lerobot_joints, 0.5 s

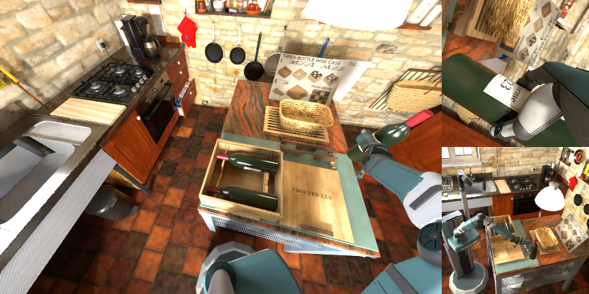R joints -36 40 89 -23 -77, 692 430 1137, 94 -4 -35, 4 100 0, 67, tips 21 7 125, 21 89 125, 5 89 125. Torso joints 701. Base. Head 75 55. Camera -39 244 1641, 15 55 -82, 97 -26 0
{"j1.pos": -36.4, "j2.pos": 39.8, "j3.pos": 89.5, "j4.pos": -23.4, "j5.pos": -77.4, "grip.pos": 69, "thumb_x.pos": 20.6, "thumb_y.pos": 7.4, "thumb_z.pos": 124.7, "index_x.pos": 21.4, "index_y.pos": 89.2, "index_z.pos": 125.4, "middle_x.pos": 4.8, "middle_y.pos": 88.8, "middle_z.pos": 125.3, "t1.pos": 700.6, "forward.pos": 0.0, "left.pos": 0.0, "turn_left.pos": 0.0, "pan.pos": 74.9, "tilt.pos": 55.1}

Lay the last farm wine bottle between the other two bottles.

{"j1.pos": -39.1, "j2.pos": 28.5, "j3.pos": 96.6, "j4.pos": -19.3, "j5.pos": -77.6, "grip.pos": 54, "thumb_x.pos": 13.6, "thumb_y.pos": 41.4, "thumb_z.pos": 118.7, "index_x.pos": 20.2, "index_y.pos": 66.8, "index_z.pos": 123.5, "middle_x.pos": 4.2, "middle_y.pos": 76.3, "middle_z.pos": 123.1, "t1.pos": 701.0, "forward.pos": 0.1, "left.pos": 0.0, "turn_left.pos": 0.0, "pan.pos": 74.7, "tilt.pos": 55.0}
